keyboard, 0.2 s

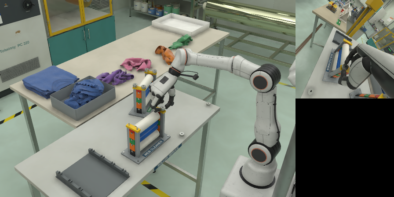R 73 917 1304, -3 100 1, -82 -2 -58, 15, tips 25 41 154, 24 91 156, 9 62 95, -14 59 83, -31 58 75. Base. Camera 1103, 0 54 84, 100 0 0

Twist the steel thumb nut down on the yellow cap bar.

> d1 w1 l1 x1 middle 0 0 4 ring 0 -1 6 little -1 0 3
